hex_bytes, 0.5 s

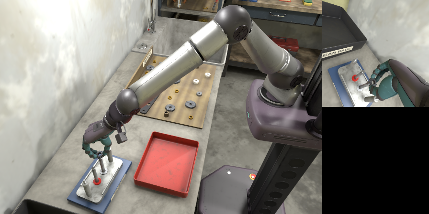R -198 692 515, -1 100 0, -99 -1 -13, 17, tips 15 30 124, 23 62 125, 6 61 125, -10 43 56, -22 41 51. Base. Camera 1697, 1 68 73, 100 -1 0

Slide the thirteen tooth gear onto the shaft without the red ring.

7FD7F18B6800800800F9C800800800800800800800800800800800800800800800800800800
